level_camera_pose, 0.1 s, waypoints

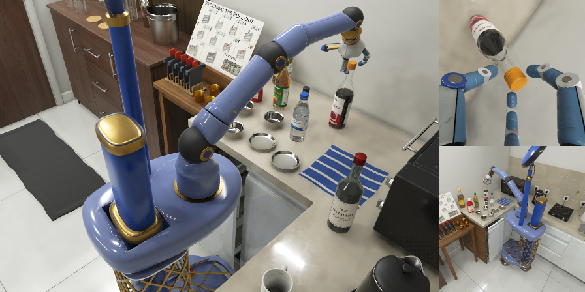R 502 700 1313, 30 86 40, 53 -50 69, 49, tips 0 -32 147, 29 16 146, -28 16 146. Base. Camera 1480, 0 65 76, 100 -1 0
R625675578530586540553450569049t500500500i500500500m500500500 B500500500

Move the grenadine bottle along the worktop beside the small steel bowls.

R626678579530587540552450569027t500512500i490494500m510494500
